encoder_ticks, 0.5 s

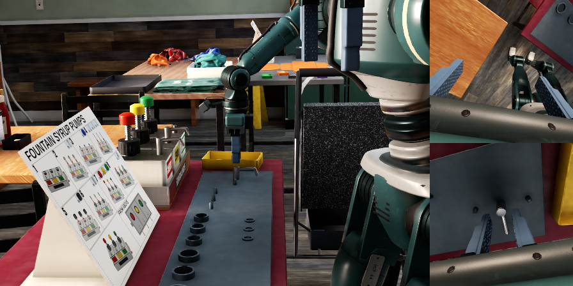R joints 80 111 -121 116 73 -52 29, 191 -509 62, 1 -1 -100, -34 -94 0, 30. L joints -3 114 25 120 121 -95 38, 321 340 409, 0 0 -100, 0 -100 0, 110. Torso joints 480. Base. Camera 679 1116 499, -25 -94 -23, -96 26 -3
2961,3316,676,3364,2881,1451,2380,30,2012,3342,2336,3418,3429,965,2479,110,480,0,0,2048

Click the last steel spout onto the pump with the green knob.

2949,3259,603,3319,2847,1550,2433,0,2012,3341,2336,3418,3429,965,2479,110,480,0,0,2048
